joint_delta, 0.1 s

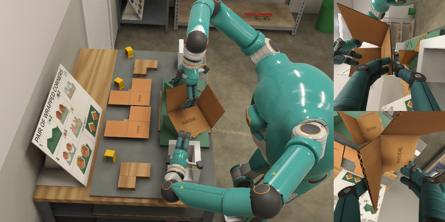R joints 149 48 -88 92 -60 87 141, 463 5 326, 15 8 -99, -40 91 1, 49, tips 0 -34 146, 12 32 147, -12 32 146. L joints 109 72 -104 91 19 74 61, 459 90 221, -35 -94 0, 1 -1 -100, 0, tips 0 8 145, 12 -4 145, -12 -7 146. Torso joints 407. Base. Camera 687 930 1228, -13 -69 -71, -99 15 4

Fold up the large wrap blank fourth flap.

R507448500495498486542498t500503500i500500500m500500500 L503501499503499496504500t500470481i500520489m500524487 B500500500
